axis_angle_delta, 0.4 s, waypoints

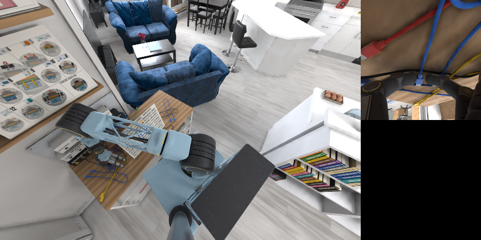R 556 466 830, -36 19 -91, -58 -82 6, 17, tips 0 -21 158, 30 125 157, 0 19 160, -30 125 156. Base. Camera -7 158 1898, 41 -35 -84, -65 -76 0

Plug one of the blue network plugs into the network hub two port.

position: 0.0 0.0 0.0; gripper: 0.0; thumb: 0.0 0.6 0.0; index: 0.0 0.0 0.0; middle: 0.0 -0.8 0.0; ring: 0.0 0.0 0.0
base: 0.0 0.0 -0.1
